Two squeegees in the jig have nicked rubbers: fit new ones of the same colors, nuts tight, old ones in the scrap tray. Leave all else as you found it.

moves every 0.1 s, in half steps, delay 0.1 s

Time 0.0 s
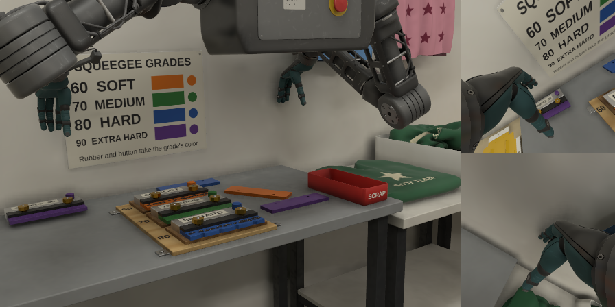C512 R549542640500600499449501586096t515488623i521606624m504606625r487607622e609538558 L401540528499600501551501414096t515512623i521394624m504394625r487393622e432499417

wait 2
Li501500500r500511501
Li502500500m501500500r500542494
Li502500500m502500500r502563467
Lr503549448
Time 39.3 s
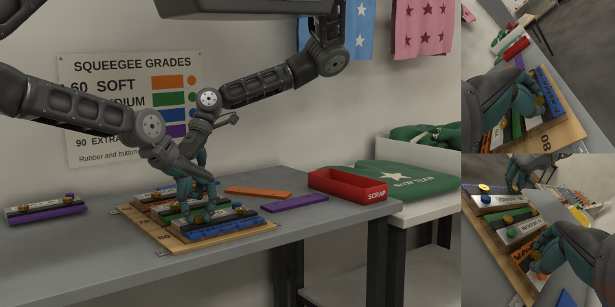C512 R474585554501600500437501422031t515524624i523570626m506570625r490541563e567505591 L480584493500600500419499442017t514469624i524437625m507438625r490460559e398498428

R501500498500582500500r500499502 L503500499502416501500e570496426
R500500500500584500500 L502500504502416501500
R501500498500590500500 L503498502502410501500r500499499
R502502497500598500500 L503498502502402501500
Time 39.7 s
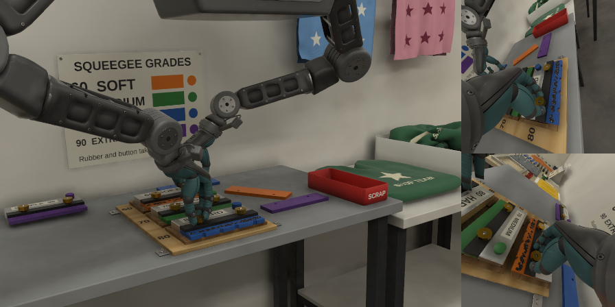C512 R474585554501600499405501468031t515524624i523570626m506570625r490540566e579509582 L480585493499600500463500407017t515470624i524437625m507438625r490459557e412497412

R498502499502606501500t500504501i500494500m500495500 L502500501502392501500e672490431
R500502500503614499500 L502500501502384501500r499499499e675494458
R502500501503614499500t500504500i500494500m500495500 L502500501501384503500e644506489
R503500502503596499500t500506500i500496500m500495500 L502498501501404503500e596518511
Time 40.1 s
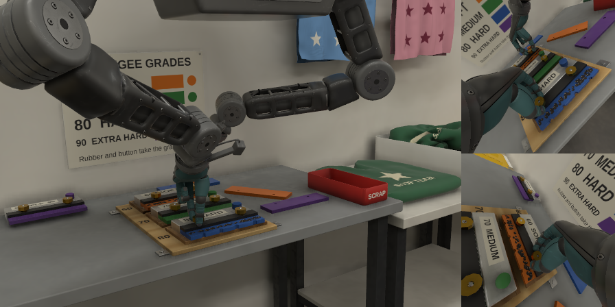C512 R474585554501600499408501540023t515527625i523565626m506565625r490540566e586519554 L479585492500600500536500407017t514470624i523437625m507438625r490457556e442496399

R501500503503562499500t500505499i500497499m500498499 L501498503502438501500t502493498i500502499m500502499
R502502501501508498500t500508498i500496499m500496498r500500498 L500500504500492500500t500499500i500501500m500501500
R502502501501458498500t501511496i499495498m500495497r500500497 L501500503500542500500t500502500i500499500m500499500e439502501
R498500503501414498500t501510497r500500497 L501500503500586500500t500504500i500497500m500497500
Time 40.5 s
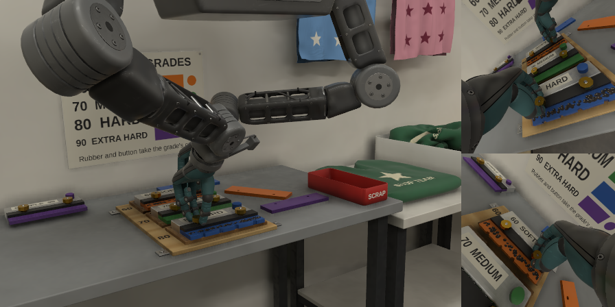C512 R474585553500600499424501565018t515531624i524563626m506564625r490540565e583523534 L479585492499600500561500421019t514470624i524436625m507437625r489457556e455498400

R497500501500390500500t500511497i499493498m500494498r500500497 L499500502500608500500t500505500i500495500m500495500
R499498502500384500500r500500497 L499500502500614500500e343496541
R501500503497390501500r500500497 L499500502501608498500i500499500r501501501
R501500503497400501500 L498500499501598498500i500499500m500498500r501501505
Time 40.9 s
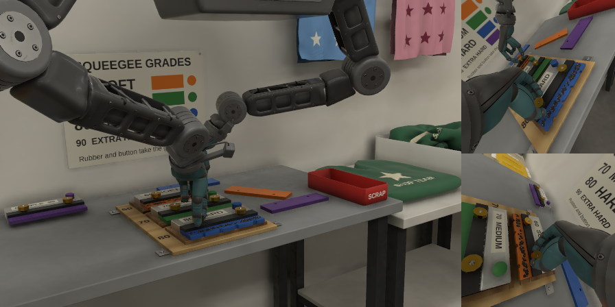C512 R474585554501600501400501508017t516531624i524562625m507563625r490540561e585517563 L480584493499600500503500400028t514475624i524432625m507433625r489457556e429498403

R501498503497410501500r500501497 L498500499498590499500
R500500500498416499500e439462585 L500500500498584499500r500501506
R499500502498418499500 L499500502498580499500r500501505
R500500500498418499500t499511497r500501499 L499500502499580497500r500501504e430502586
